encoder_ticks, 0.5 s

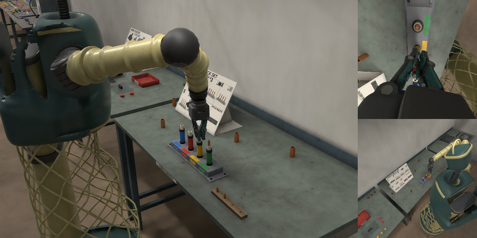R joints 115 44 42 127 87 56 -19, 564 -192 155, 0 0 -100, -100 -10 0, 8. Torso joints 820. Base. Camera 252 -1682 957, 13 89 -43, 98 -17 -5
3358,2552,2524,3496,3032,2681,1831,8,820,0,0,2048

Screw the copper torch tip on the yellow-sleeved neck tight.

3353,2559,2533,3507,3025,2693,2266,0,820,0,0,2048
